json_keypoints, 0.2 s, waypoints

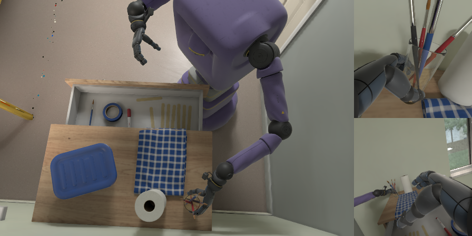R 425 -30 259, -14 88 -46, 91 30 28, 83, tips 17 -11 104, 26 92 107, 7 92 107. L 635 548 61, 72 -36 -60, -45 -89 0, 54, tips 17 -7 106, 26 -76 107, 7 -76 107. Camera 653 462 1143, -17 -22 -96, -81 59 0
{"right": {"points": [441.8, -135.0, 314.8, 378.1, -45.0, 245.0, 471.7, -14.7, 273.9], "thumb": [16.7, -10.8, 104.2], "index": [26.3, 91.7, 106.6], "middle": [7.2, 91.7, 106.6]}, "left": {"points": [549.0, 591.4, 132.5, 618.6, 515.3, 60.7, 651.8, 581.5, 60.9], "thumb": [16.8, -6.7, 105.8], "index": [26.3, -76.3, 106.6], "middle": [7.2, -76.4, 106.6]}}

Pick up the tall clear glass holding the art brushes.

{"right": {"points": [441.6, -135.0, 314.8, 377.9, -45.0, 245.0, 471.5, -14.7, 274.1]}, "left": {"points": [549.0, 591.3, 132.6, 622.0, 521.9, 61.0, 648.5, 574.7, 61.1], "thumb": [18.0, -34.4, 100.9], "index": [26.3, -55.4, 102.5], "middle": [7.2, -64.5, 105.5]}}
